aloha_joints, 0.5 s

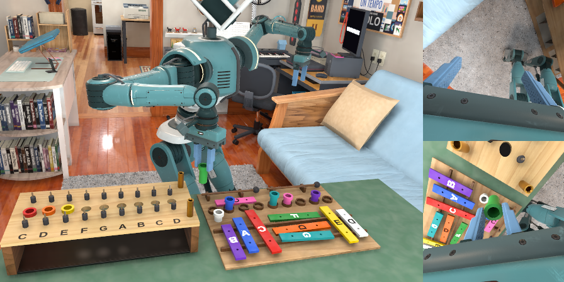R joints 95 103 -89 127 -88 95 -63, 282 -433 205, 1 0 -100, -100 5 -1, 31. L joints 29 112 -16 128 114 -89 29, 283 387 294, 0 0 -100, 0 -100 0, 110. Torso joints 395. Base. Camera 755 -1245 704, -44 80 -41, 86 51 6
[0.508, 1.962, -0.280, 2.237, 1.997, -1.556, 0.510, 1.00, 1.655, 1.804, -1.555, 2.217, -1.534, 1.650, -1.107, 0.28, 0.395, 0.000, 0.000, 0.000]

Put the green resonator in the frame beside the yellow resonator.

[0.508, 1.962, -0.282, 2.238, 1.995, -1.554, 0.510, 1.00, 1.690, 2.119, -1.512, 2.118, -1.543, 1.732, -1.521, 0.23, 0.395, 0.000, 0.000, 0.000]
